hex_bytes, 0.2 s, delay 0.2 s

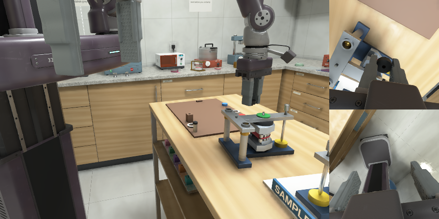R -69 22 255, 0 100 0, -44 0 -90, 94. L 250 192 617, 1 100 0, 86 -1 50, 26. Base. Camera 1187, -1 33 95, 100 3 0

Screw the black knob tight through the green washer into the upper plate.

80080080080080080000072077C7AA7FA801648D36800800800
